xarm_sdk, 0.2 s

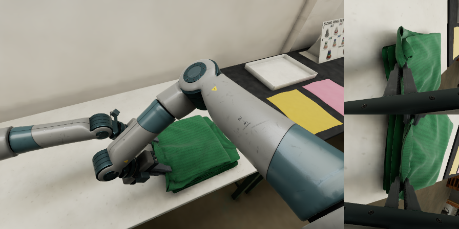R 412 24 98, 26 -61 -75, 29 -69 66, 11. L 550 81 95, 26 -62 -74, 29 -68 67, 8. Base. Head 0 48. Camera 135 3 737, 67 0 -75, 0 -100 0
right.set_servo_cartesian([411.7, 24.2, 98.1, 138.3, -0.1, 22.9])
right.set_gripper_position(71)
left.set_servo_cartesian([549.9, 80.8, 95.3, 137.7, 0.1, 22.6])
left.set_gripper_position(53)
base.move(0.0, 0.0, 0.0)
head.move(0.0, 48.0)

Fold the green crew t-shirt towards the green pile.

right.set_servo_cartesian([410.2, 26.3, 93.7, 138.3, -0.1, 23.0])
right.set_gripper_position(43)
left.set_servo_cartesian([549.2, 83.2, 91.6, 137.6, 0.1, 22.7])
left.set_gripper_position(31)
base.move(0.0, -0.1, 0.0)
